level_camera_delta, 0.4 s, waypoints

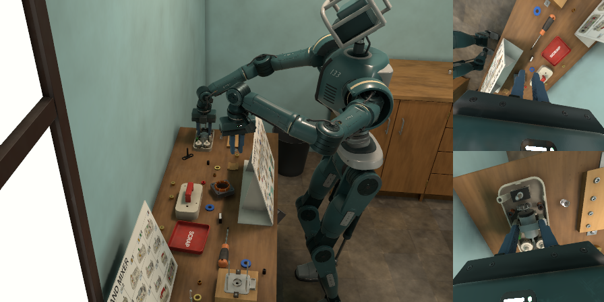R -85 1228 1945, -1 100 2, 100 1 -7, 42. L 50 904 1331, 0 100 1, -97 0 -26, 16. Base. Camera 1275, 1 56 83, 100 -2 0

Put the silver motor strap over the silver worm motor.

R503487499500501500501 L500500500 B500500500
